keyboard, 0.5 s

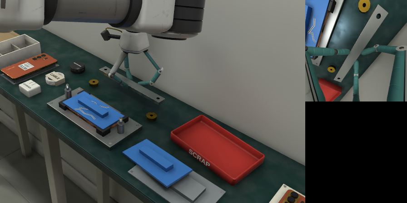R -28 604 892, -1 100 1, 65 1 76, 34, tips 0 -26 167, 19 11 167, -19 11 167. Base. Camera 623, 3 58 81, 100 -6 0

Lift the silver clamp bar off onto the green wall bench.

> d1 f26 w1 x15
